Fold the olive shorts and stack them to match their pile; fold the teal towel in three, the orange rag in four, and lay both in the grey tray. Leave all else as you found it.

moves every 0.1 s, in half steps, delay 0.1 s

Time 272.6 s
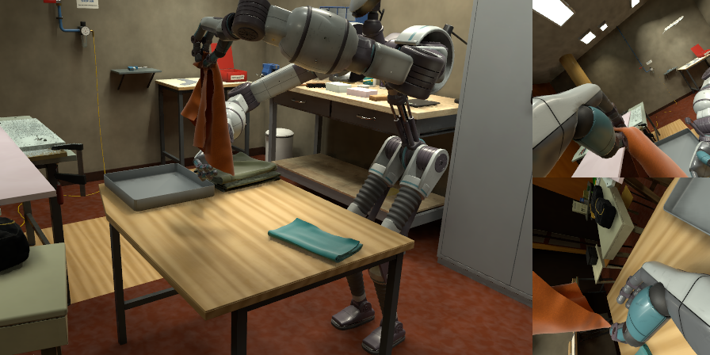C519 R465620647547491412431558457040t521528653i530588654m506588654e480595817 L461536615463582544553557438000t523448651i528429654m506433653e598538587

hold
hold
hold
hold
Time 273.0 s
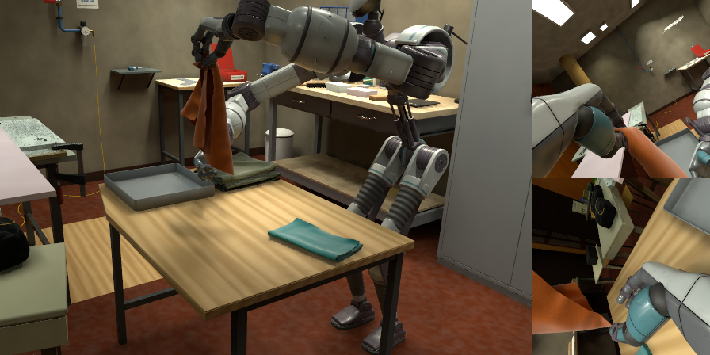C519 R466620647547491412431558457040t521528653i530588654m506588654e480595817 L461535615463582544553557438000t523448651i528429654m506433653e598538587

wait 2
R500504498496502496500
R502508498493504495500
R504512498491504493500
R504512496489504491500
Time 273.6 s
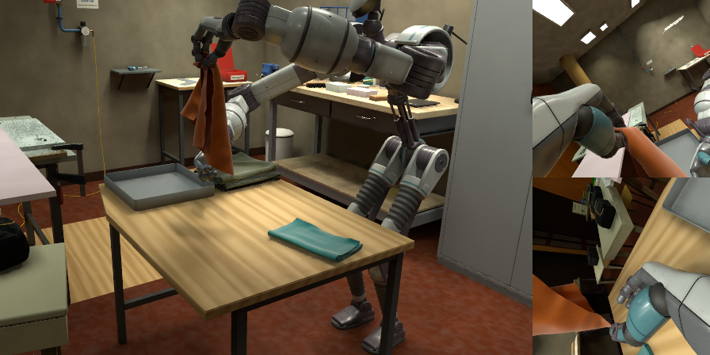C519 R466621647546488412432559457040t521528653i530588654m506588654e480597817 L461535615463582544553557438000t523448651i528429654m506433653e598538587

R503512494487506491500e509528493
R507512489487506491500e521546492
R509512487487506489500
R508506483485508488500
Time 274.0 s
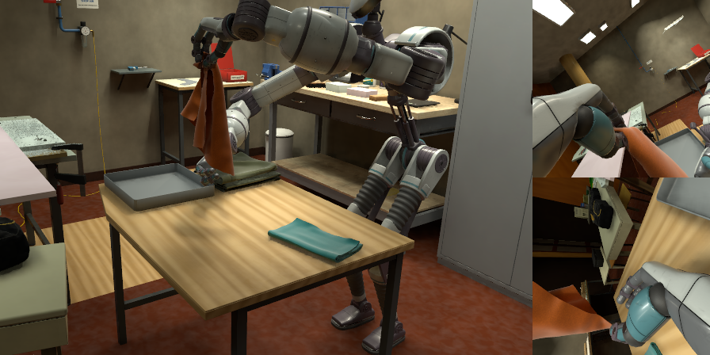C519 R467623645542478412434559454040t521528653i530588654m506588654e483602816 L461536615463582544553557438000t523448651i528429654m506433653e598539586

R514510482485508488500
R516510478485508488500
R514506476483508488500e541562473
R515508474485508488500e543560471
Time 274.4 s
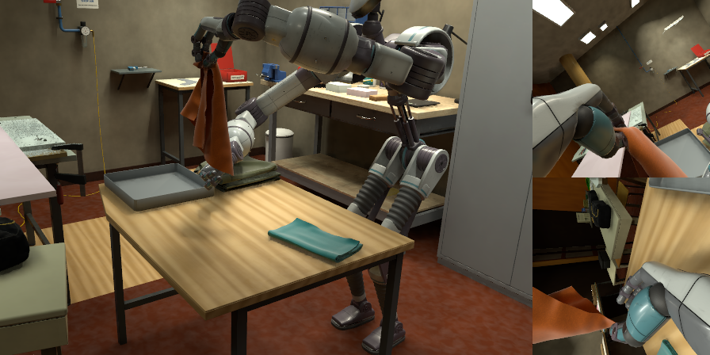C519 R469624641535465413436559451040t521528653i530588654m506588654e489613812 L461535615463582544553557438000t523448651i528429654m506433653e598538586

R515506474485508488500e541554469
R515502472485508490500
R513498470491506493500
R513490468496502496500
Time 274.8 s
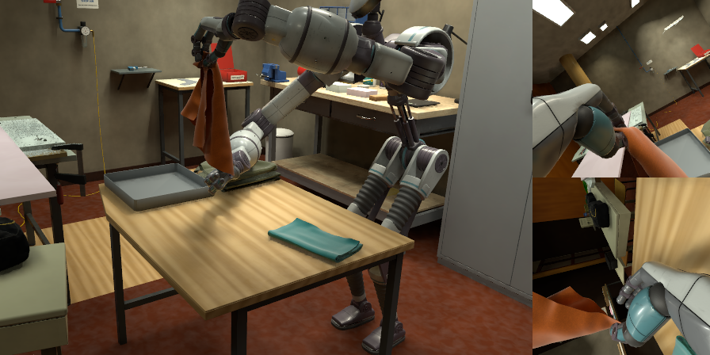C519 R472624636527453416438559447040t521528653i530588654m506588654e497624805 L461535615463582544553557438000t523448651i528429654m506433653e598538586

R512484466
R510476465
R510480467
R507482471
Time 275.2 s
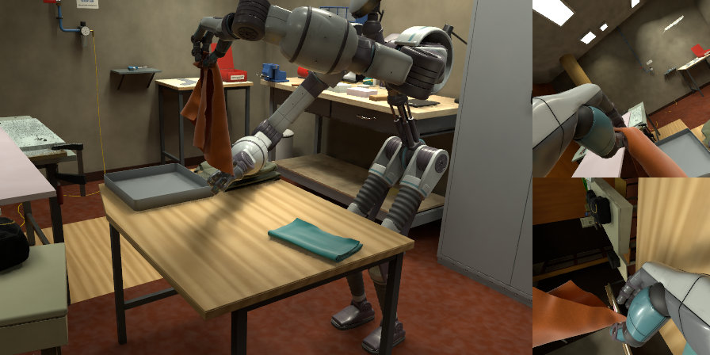C519 R474621629526451417439559447040t521528653i530588654m506588654e508635797 L461536615463582544553557438000t523448651i528429654m506433653e598538586

R504490483
hold
hold
R498500500
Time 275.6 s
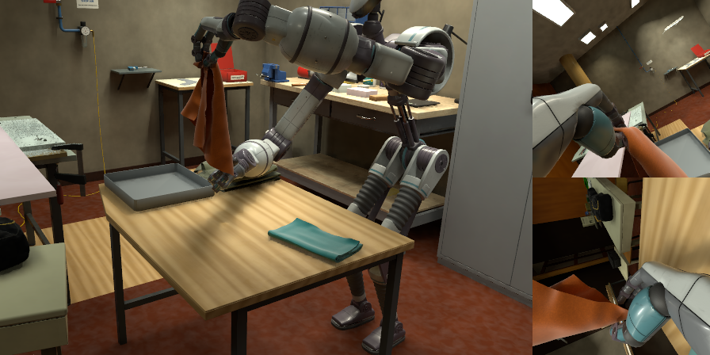C519 R475618625525451417439559447040t521528653i530588654m506588654e515641791 L461535615463582544553557438000t523448651i528429654m506433653e598538586

hold
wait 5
Rt500502500i500499500m500499500
Rt500505500i500496500m500495500
Rt500505500i500495500
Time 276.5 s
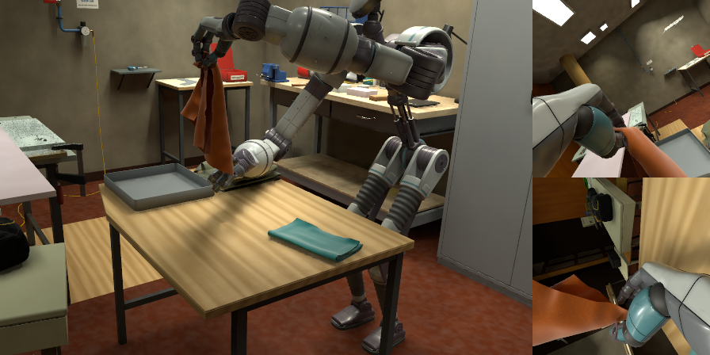C519 R475618625525451417439559447039t521528653i530588654m506588654e515641791 L461535615463582544553557438000t523448651i528429654m506433653e598538586

Rt500505500i500495500m500495500
Rt500504500i500495500m500495500
Rt500504500i500495500m500495500
Rt500504500i500495500m500495500
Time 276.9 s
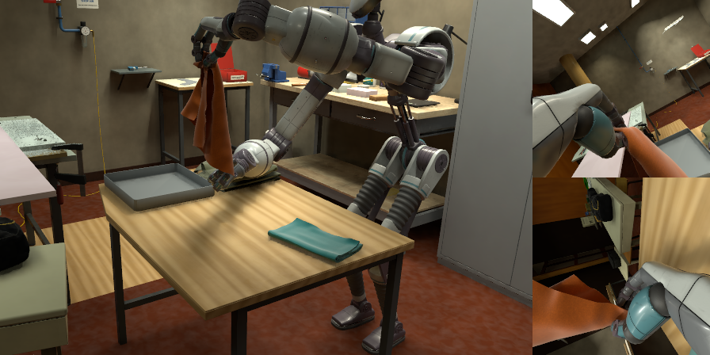C519 R475618625525451417439559447027t522534653i530581655m506582654e515641791 L461535615463582544553557438000t523448651i528429654m506433653e598538586

Rt500504500i500495500m500495500
Rt500504500i500495500m500495500
Rt500504500i500495500m500495500
Rt500504500i500495500m500495500
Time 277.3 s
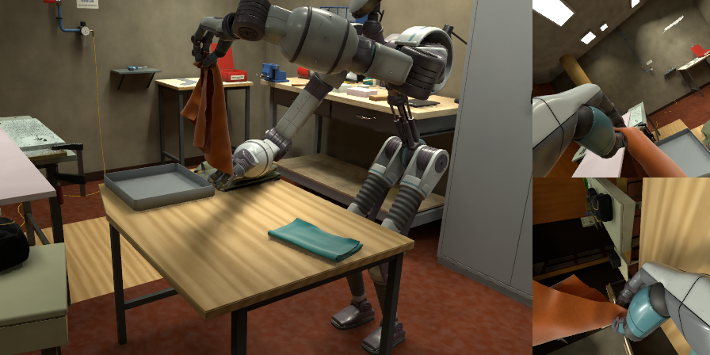C519 R475618625525451417439559447015t522539653i530575655m506575654e515641791 L461535615463582544553557438000t523448651i528429654m506433653e598538586

Rt499505500i500495500m500495500
Rt499505500i500495500m500495500
Rt500505500i500494500m500495500
Rt500505500i500494500m500495500
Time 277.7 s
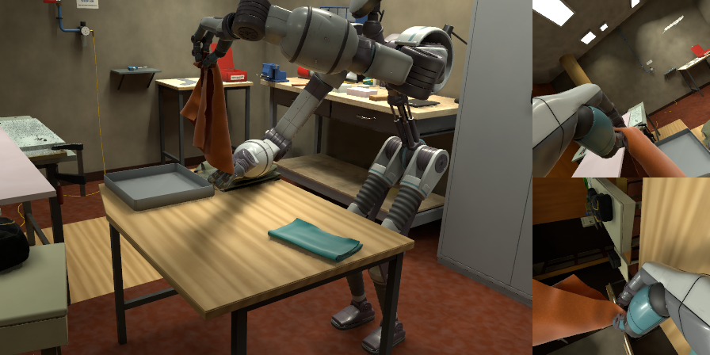C519 R475618625525451417439559447004t521545653i530569655m506569655e515641791 L461535615463582544553557438000t523448651i528429654m506433653e598538586

Rt500505500i500494500m500495500
Rt500506500i500494499m500494500
Rt501507498i500493498m500498499
Rt502521493i499485494m501493496
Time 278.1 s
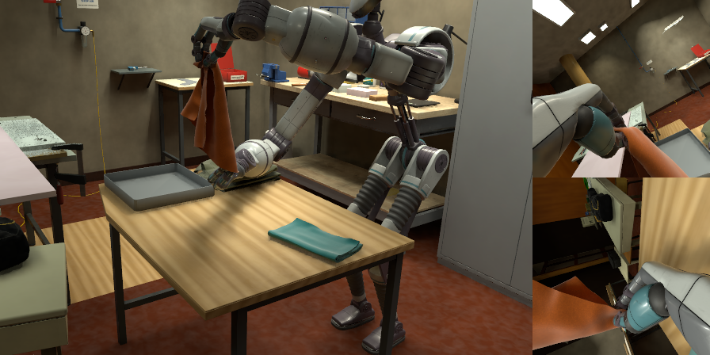C519 R475618625525451417439559447000t521546655i530565656m506564656e515641791 L461535615463582544553557438000t523448651i528429654m506433653e598538586

Rt504532487i498478491m501489494
Rt505536485i498475489m501487494
Rt506535485
hold
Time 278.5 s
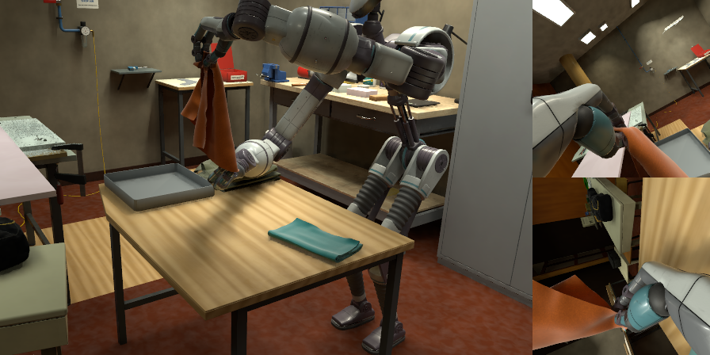C519 R475618625525451417439559447000t520549654i533561655m505563655e515641791 L461535615463582544553557438000t523448651i528429654m506433653e598538586

hold
hold
hold
hold
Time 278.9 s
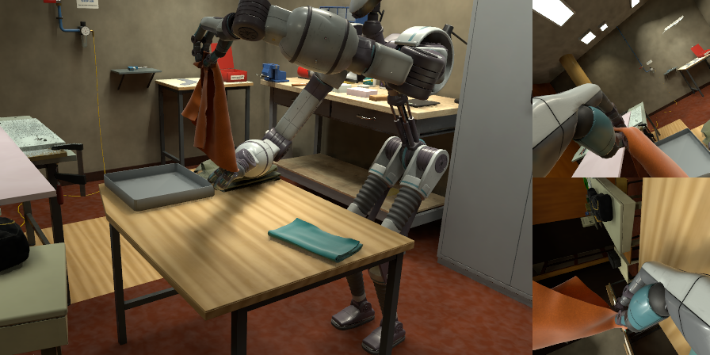C519 R475618625525451417439559447000t519550654i531561655m505563655e515641791 L461535615463582544553557438000t523448651i528429654m506433653e598538586

hold
hold
hold
hold
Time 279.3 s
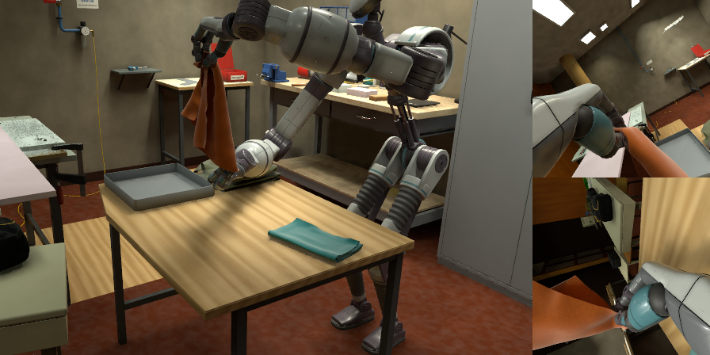C519 R475618625525451417439559447000t519550654i531561655m505563655e515641791 L461535615463582544553557438000t523448651i528429654m506433653e598538586

hold
hold
hold
hold
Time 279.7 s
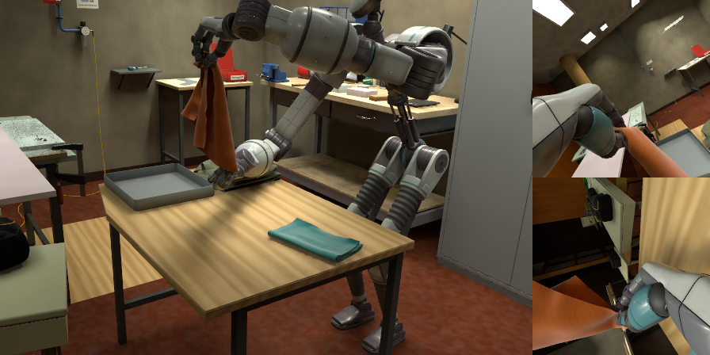C519 R475618625525451417439559447000t519550654i531561655m505563655e515641791 L461535615463582544553557438000t523448651i528429654m506433653e598538586

hold
Re496498500
Re483488506
Re471480509
Re471478509
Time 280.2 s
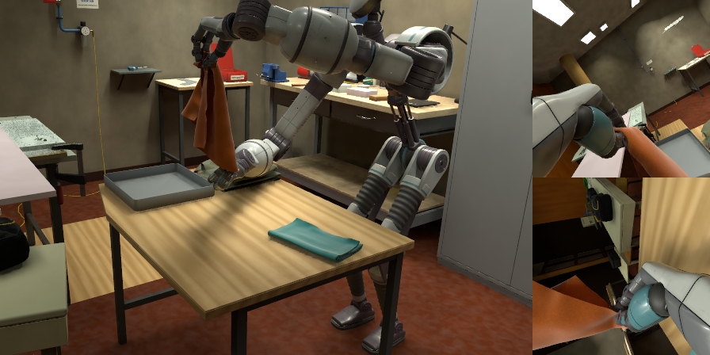C519 R475618625525451417439559447000t519550654i531561655m505563655e513640792 L461535615463582544553557438000t523448651i528429654m506433653e598538586

Re477482507
Re482484504
Re486488503
Re486490503
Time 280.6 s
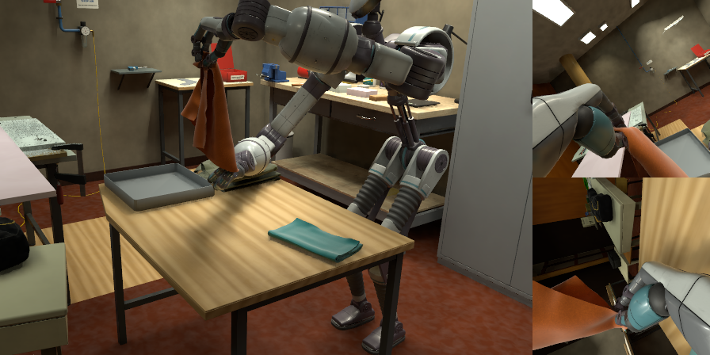C519 R475618625525451417439559447000t519550654i531561655m505563655e509636793 L461535615463582544553557438000t523448651i528429654m506433653e598538586

hold
hold
hold
hold
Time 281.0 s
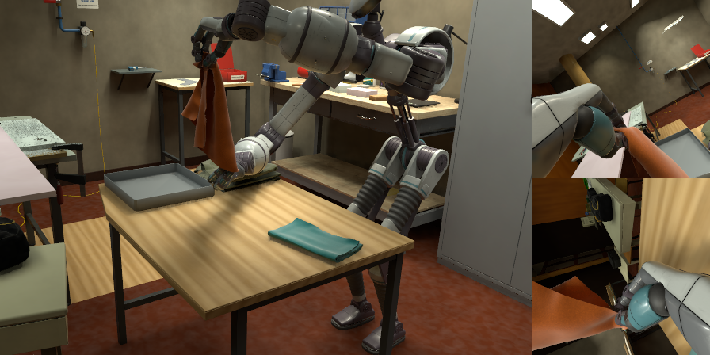C519 R475618625525451417439559447000t519550654i531561655m505563655e507635793 L461535615463582544553557438000t523448651i528429654m506433653e598538586

hold
hold
hold
hold
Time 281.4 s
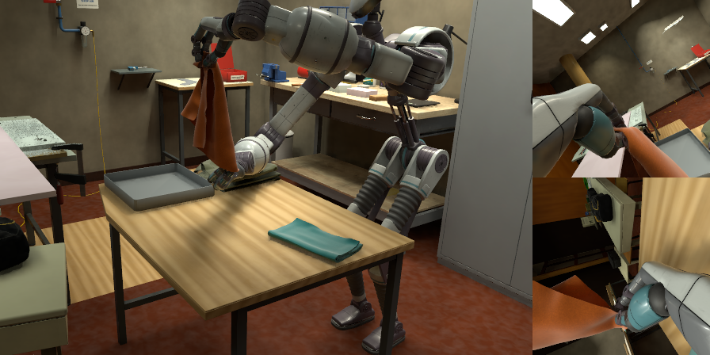C519 R475618625525451417439559447000t519550654i531561655m505563655e507635794 L461535615463582544553557438000t523448651i528429654m506433653e598538586

hold
hold
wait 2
R500494500502498504500e480482504 L502500496
R498486500507496509500e461466510 L505500491500498498500
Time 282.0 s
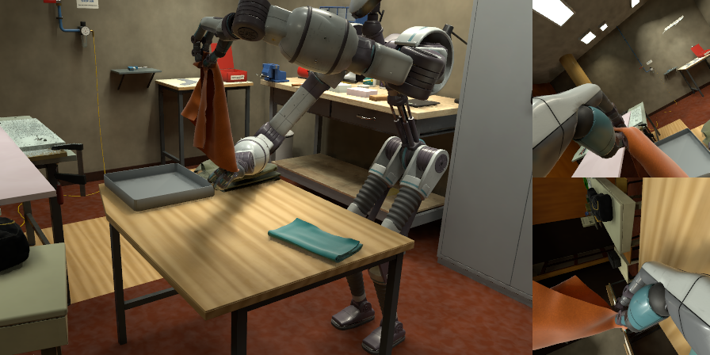C519 R475618625526451417439559447000t519550654i531561655m505563655e507635794 L461536615463582544553557438000t523448651i528429654m506433653e598538586

R496478502507492511500e449454512 L507500489
R496480502507492511500e447450512 L509500489500496498500
R494478503507492513500e441442512 L509500489
R496478502510490515500e439434513 L509500487502496498500
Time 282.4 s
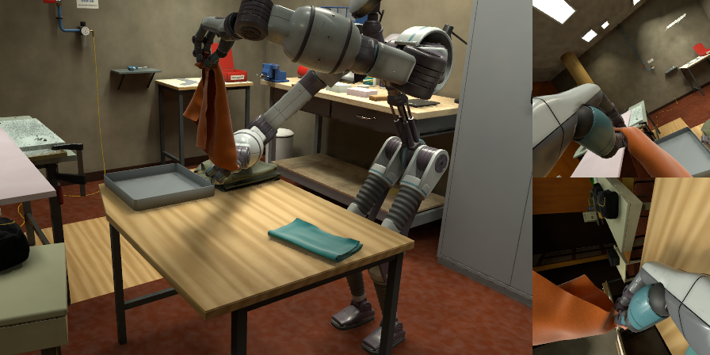C519 R475614625533458416437556447000t519550654i531561655m505563655e499627796 L463535612463583543555556439000t523448651i528429654m506433653e599538586

R496476504510490515500e437426513 L509500487502496496500
R494474505510490515500e435416511 L510498485
R494474505510490515500 L510500485500496498500
R494472505512488517500 L510500483500496498500
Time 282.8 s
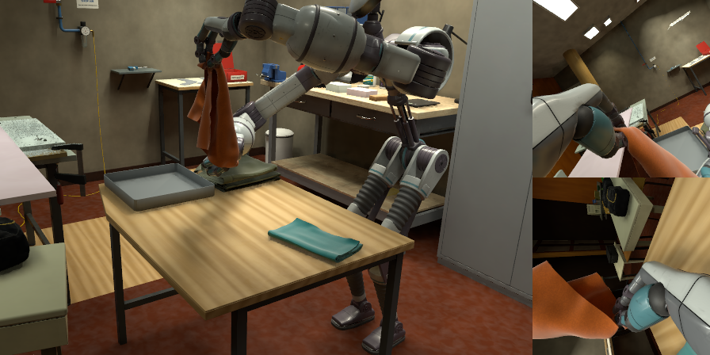C519 R474610626543467416434553446000t519550654i531561655m505563655e487613798 L465535610464583543558556440000t523448651i528429654m506433653e602537585

R494472505512488519500 L512500483500494496500
R492470505512490519500 L514500480502494496500
R495474507512492521500 L516502478503492494500
R493470509513492523500 L518504476503490494500
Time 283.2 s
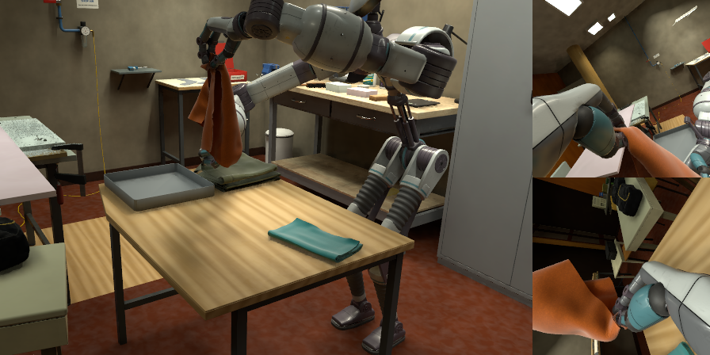C519 R473604627552480417432549446000t519550654i531561655m505563655e475594799 L467536605464584542562554443000t523448651i528429654m506433653e605537584

R493470509513492523500 L521508474503490494500
R491468509513492523500 L525512471503490494500
R493472509513492525500 L525516469505488493500e531498491
R491470509513494525500 L526518465505488491500e535498492
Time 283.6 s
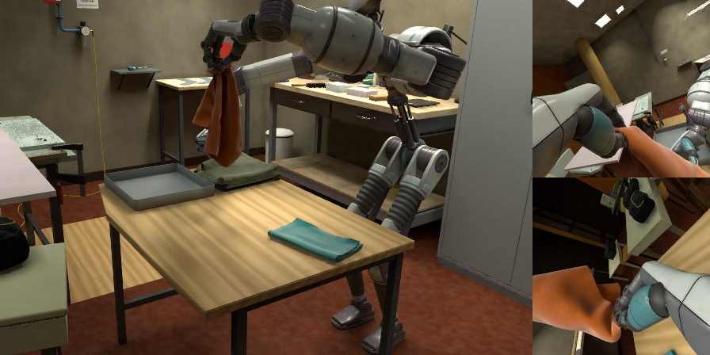C519 R472599629558496419427542446000t519550653i531561655m505563655e467575800 L472538600466584541569552450000t523448651i528429654m506433653e610538583

R491470511513494525500 L527522467503488492500e533500492
R491468511513492525500 L527524467503488492500e538504494
R491468511513492525500 L527526467505488493500e538506494
R491468511513492527500 L527528467505488493500
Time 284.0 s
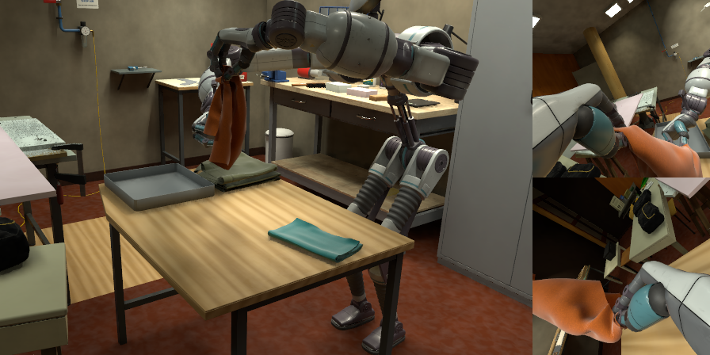C519 R470593632561513422423533446000t519550653i531561655m505563655e463555799 L477542593467585541576550458000t523448651i528429654m506433653e618538581

R491470511515492527500 L525532471505488491500
R489466509515492527500 L523530473503488492500
R491468511515492527500 L522530478503488492500
R491466511515492527500 L518530482503488492500
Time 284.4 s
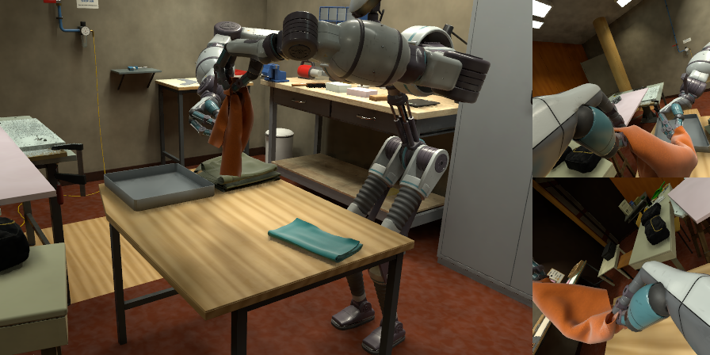C519 R468587634560532427420523444000t519550653i531561655m505563655e463531797 L482549587468586540582546467000t523448651i528429654m506433653e625539580

R493464509515492527500 L513532489505488493500
R493464507513492527500 L509532493505488493500e522502498
R495464507513496527500 L506532495509488491500e516500498
R495464509513500527500 L502530500511488493500e514504499
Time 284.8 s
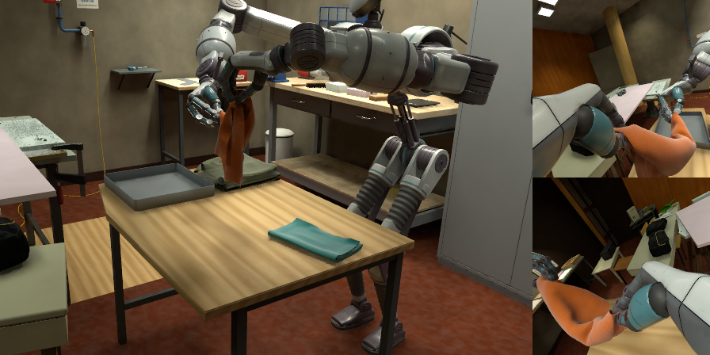C519 R466581636556549433420513442000t519550653i531561655m505563655e467508792 L485556584470586541587542476000t522448651i528429654m506433653e630541579

R495462509513502527500 L500534502513490493500e510506499
R495462509513502527500 L502534500513490493500e508512499
R497462506513502527500 L502534500513488493500e510512499
R496464504513502525500e525444493 L502534502513488493500e512510499
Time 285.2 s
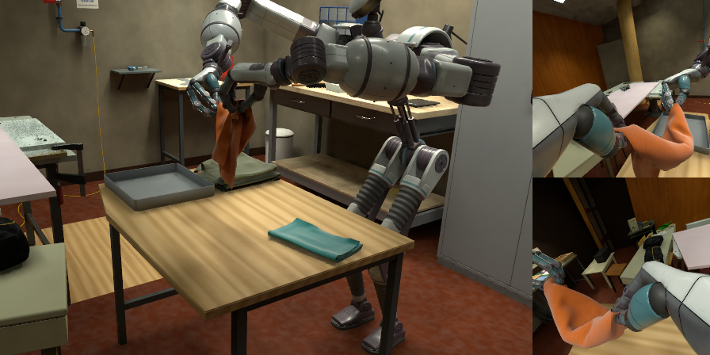C519 R464573639544565438417502444000t519551653i531561655m505564656e472493791 L485563585471583547591539487000t522448651i528429654m506433653e632542579

R496464504511502525500e520458498 L500536504513488493500e510508499
R496462504511502525500e516468502 L498536504513490493500
R494464505511502523500e514476502 L499538506513490493500
R494466505511502523500e511482505 L499536506511490493500
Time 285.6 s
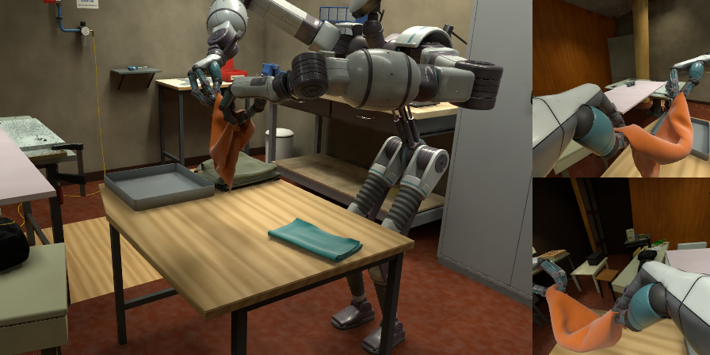C519 R462566640530576443417492445000t519551653i531561655m505564656e476484791 L485570586472580553594534498000t522448651i528429654m506433653e634544579

R496466502511502523500e509486505 L499536506512490495500
R498466502510502521500e505492506 L497536506512490495500
R496468504510502521500e501498506 L497538508511490493500
R496466502508502521500e499502506 L495532509510490495500
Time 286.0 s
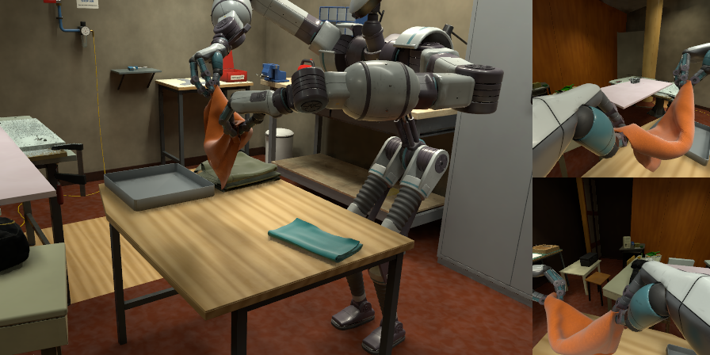C519 R461559641517584448418483445000t519551653i531561655m505564656e478482792 L485578587472577558595529508000t522448651i528429654m506433653e635547579

R496470502508502519500e498504504 L495534511510492495500
R496474502508502519500e496508502 L495536511510492495500
R496470502508502517500e498502502 L493530511510492495500
R496472502508502515500e502496500 L493530511510492495500
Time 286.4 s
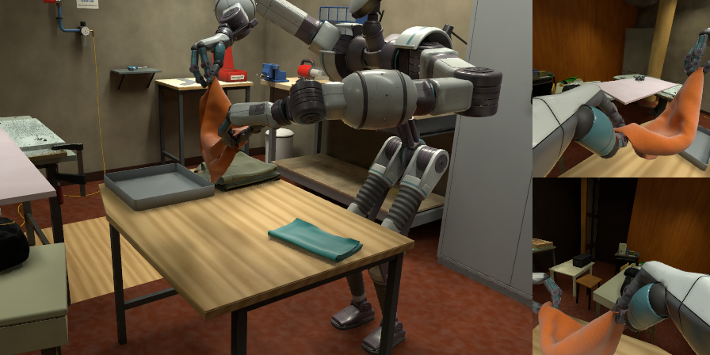C519 R459553642504588453420474445000t519551653i531561655m505564656e478482794 L483585590471574561596524516000t522448651i528429654m506433653e635548579

R496474502508502515500e504494498 L493530513508494495500
R498476500506502515500e502496496 L493530513508494495500
R498478500506500515500e502496496 L493526513508494495500
R498480500505500513500e501498494 L493522513508494497500
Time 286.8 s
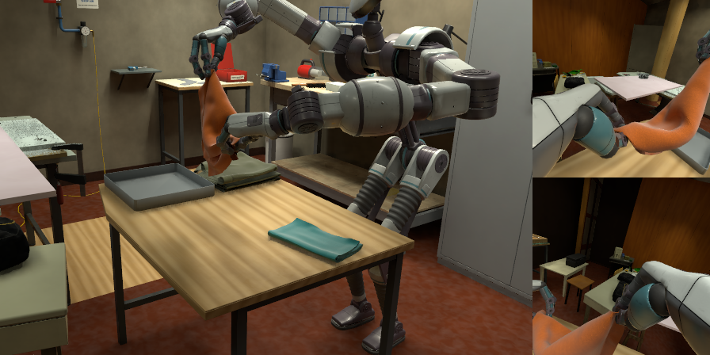C519 R458547642493590457423468445000t519551653i531561655m505564656e478482793 L482591592471571565596519522000t522448651i528429654m506433653e634550579

Re500502498 L495514509
R500496500 L498504502
L500500500
hold
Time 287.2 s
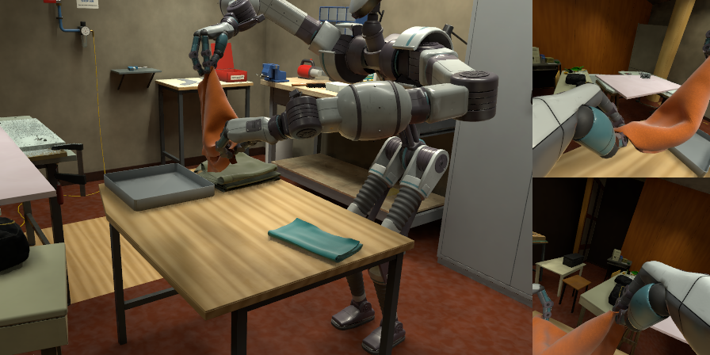C519 R458546642489591459424466444000t519551653i531561655m505564656e478482793 L481593594470569566595518524000t522448651i528429654m506433653e634551579

hold
hold
hold
hold
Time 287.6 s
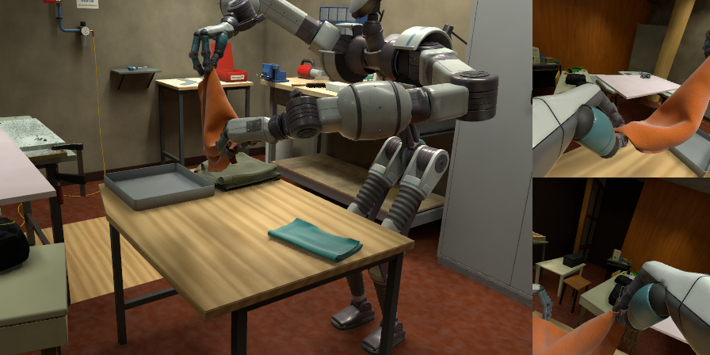C519 R458546642489591459424466444000t519551653i531561655m505564656e478482793 L481593594470569566595518524000t522448651i528429654m506433653e634551579

hold
hold
hold
hold
hold
